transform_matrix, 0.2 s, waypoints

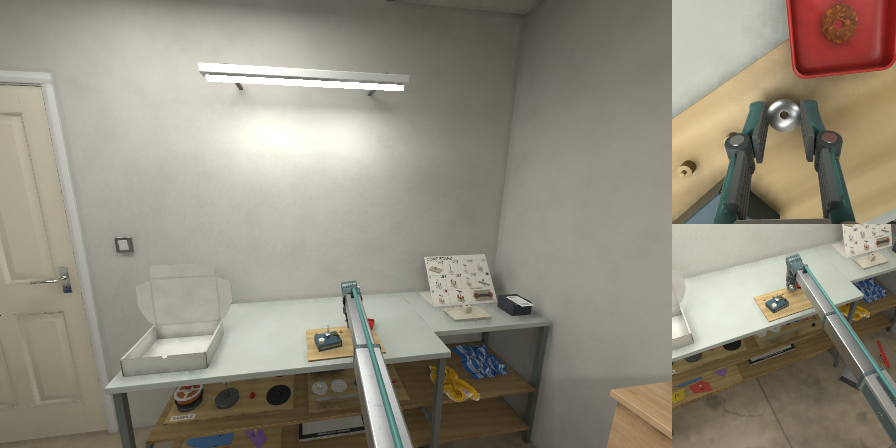R 1119 -272 43, 22 -17 -96, -62 -78 0, 27. Base. Camera 44 143 765, 94 -29 -18, -29 -96 0
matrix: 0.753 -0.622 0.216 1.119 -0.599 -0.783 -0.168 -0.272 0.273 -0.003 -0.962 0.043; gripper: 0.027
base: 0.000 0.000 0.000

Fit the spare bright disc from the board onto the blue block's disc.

matrix: 0.709 -0.675 0.204 1.115 -0.650 -0.738 -0.182 -0.264 0.273 -0.003 -0.962 0.069; gripper: 0.021
